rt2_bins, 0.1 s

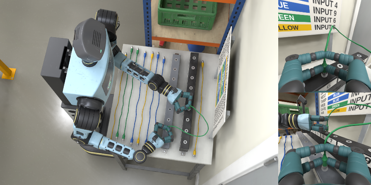R 419 -139 80, 58 82 -5, 82 -58 2, 0, tips 19 -5 106, 19 5 108, -19 11 107, -19 -11 107. L 516 -44 131, 87 -49 -5, -49 -87 -1, 0, tips 19 6 108, 19 -5 108, -19 -10 107, -19 10 107. Base. Camera 406 -585 1849, -9 32 -94, 99 14 -4

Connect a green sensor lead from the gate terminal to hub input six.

0 128 128 126 128 128 128 255 128 128 128 128 128 128 128 128 128 128 128 128 128 128 127 128 128 128 255 128 128 128 128 128 128 128 128 128 128 128 128 128 128 128
